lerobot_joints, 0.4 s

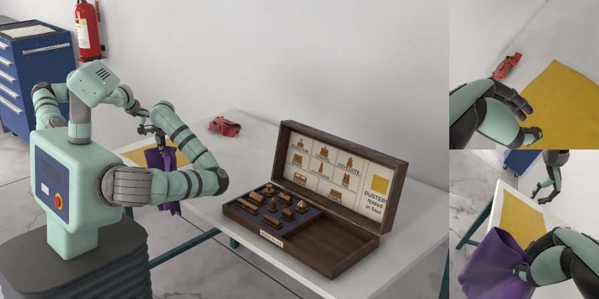R joints 78 17 -40 115 99 -123 77, 395 88 169, -2 -4 -100, 54 84 -4, 0, tips 14 39 103, 18 48 106, 3 44 104. L joints 66 97 -52 121 91 -69 70, 500 335 140, 0 0 -100, -100 1 0, 20, tips 13 -23 104, 18 -55 105, 3 -56 105. Torso joints 201. Base. Camera -497 -1288 953, 59 68 -43, 75 -66 -3
{"right_j1.pos": 77.7, "right_j2.pos": 17.2, "right_j3.pos": -40.5, "right_j4.pos": 114.6, "right_j5.pos": 99.0, "right_j6.pos": -122.8, "right_j7.pos": 76.7, "right_grip.pos": 0, "right_thumb_x.pos": 14.2, "right_thumb_y.pos": 38.8, "right_thumb_z.pos": 103.1, "right_index_x.pos": 18.1, "right_index_y.pos": 48.3, "right_index_z.pos": 106.0, "right_middle_x.pos": 3.4, "right_middle_y.pos": 43.6, "right_middle_z.pos": 104.4, "left_j1.pos": 66.0, "left_j2.pos": 96.9, "left_j3.pos": -52.4, "left_j4.pos": 121.5, "left_j5.pos": 90.6, "left_j6.pos": -69.4, "left_j7.pos": 70.5, "left_grip.pos": 25, "left_thumb_x.pos": 13.2, "left_thumb_y.pos": -22.8, "left_thumb_z.pos": 104.4, "left_index_x.pos": 17.8, "left_index_y.pos": -55.4, "left_index_z.pos": 105.4, "left_middle_x.pos": 3.4, "left_middle_y.pos": -55.8, "left_middle_z.pos": 105.1, "t1.pos": 201.5, "forward.pos": 0.0, "left.pos": 0.0, "turn_left.pos": 0.0}

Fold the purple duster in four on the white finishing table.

{"right_j1.pos": 77.5, "right_j2.pos": 16.0, "right_j3.pos": -38.7, "right_j4.pos": 108.7, "right_j5.pos": 97.2, "right_j6.pos": -122.3, "right_j7.pos": 71.8, "right_grip.pos": 0, "right_thumb_x.pos": 14.1, "right_thumb_y.pos": 45.5, "right_thumb_z.pos": 100.6, "right_index_x.pos": 17.1, "right_index_y.pos": 38.3, "right_index_z.pos": 102.2, "right_middle_x.pos": 4.1, "right_middle_y.pos": 41.8, "right_middle_z.pos": 104.0, "left_j1.pos": 66.0, "left_j2.pos": 96.9, "left_j3.pos": -52.4, "left_j4.pos": 121.5, "left_j5.pos": 90.6, "left_j6.pos": -69.4, "left_j7.pos": 70.5, "left_grip.pos": 25, "left_thumb_x.pos": 13.0, "left_thumb_y.pos": -22.6, "left_thumb_z.pos": 104.4, "left_index_x.pos": 17.8, "left_index_y.pos": -55.6, "left_index_z.pos": 104.7, "left_middle_x.pos": 3.4, "left_middle_y.pos": -56.2, "left_middle_z.pos": 105.1, "t1.pos": 201.4, "forward.pos": 0.0, "left.pos": 0.0, "turn_left.pos": 0.0}
